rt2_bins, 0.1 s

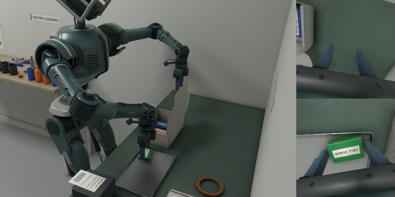R 434 -130 828, -1 0 -100, -18 98 0, 81. L 426 329 971, -1 1 -100, 0 100 1, 50. Base. Camera 858 -1064 1592, -37 82 -44, 91 42 3

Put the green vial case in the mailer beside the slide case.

0 128 128 127 128 128 128 67 128 128 128 128 128 128 140 128 128 128
